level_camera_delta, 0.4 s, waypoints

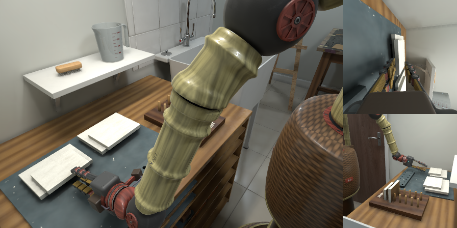R -269 500 409, -77 29 57, -24 -96 17, 30. Base. Camera 1310, 0 56 83, 100 1 0

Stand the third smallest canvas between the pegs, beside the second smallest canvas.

R465517526500500500500 B500500500
